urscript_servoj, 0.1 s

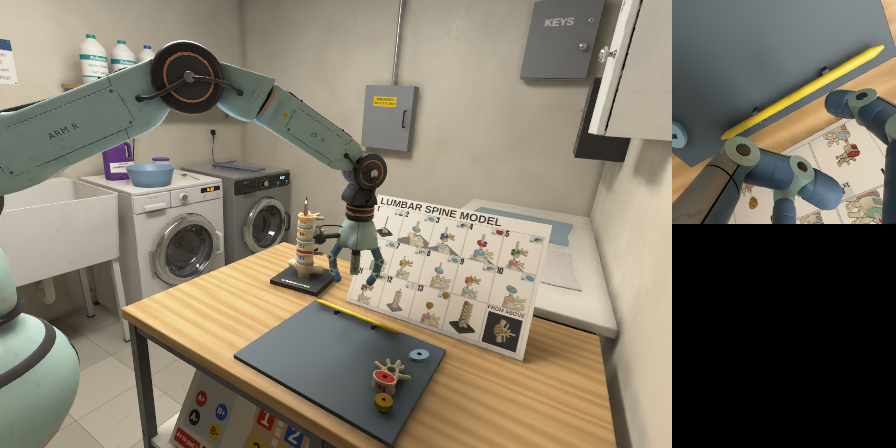R joints 45 52 65 4 60 -63, 455 -452 957, 0 1 -100, 96 29 0, 58, tips 0 28 102, 36 21 146, -36 21 147. Torso joints 317. Base. Camera -236 -671 1314, 89 35 -30, 38 -92 6
servoj([0.7800, 0.9101, 1.1261, 0.0671, 1.0546, -1.1081])
rq_move(151)
set_thumb([0.000, 0.028, 0.102])
set_index([0.036, 0.021, 0.146])
set_middle([-0.036, 0.021, 0.147])
set_torso([0.317])
set_base([0.000, 0.000, 0.0000])

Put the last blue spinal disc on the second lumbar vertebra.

servoj([0.7826, 0.9162, 1.1167, 0.0693, 1.0589, -1.1113])
set_thumb([0.000, 0.029, 0.102])
set_base([0.000, -0.004, 0.0000])
